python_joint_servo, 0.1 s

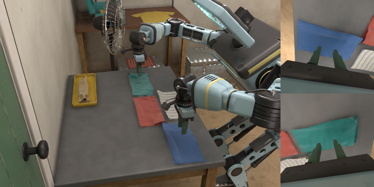R joints 135 48 -93 90 -84 94 -138, 576 -299 836, -2 0 -100, 0 -100 0, 38. L joints 152 49 -111 114 104 -82 62, 483 232 837, 0 1 -100, 0 -100 -1, 37. Torso joints 253. Base. Camera 789 1066 1554, -13 -84 -53, -99 17 -2
right.servo_j([2.355, 0.842, -1.627, 1.572, -1.459, 1.644, -2.411])
right.gripper.move(0.038)
left.servo_j([2.646, 0.853, -1.942, 1.996, 1.816, -1.434, 1.075])
left.gripper.move(0.037)
torso.move(0.253)
base.move(0.000, 0.000, 0.000)

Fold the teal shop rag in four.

right.servo_j([2.340, 0.848, -1.630, 1.584, -1.475, 1.622, -2.406])
left.servo_j([2.628, 0.853, -1.947, 1.999, 1.798, -1.420, 1.077])
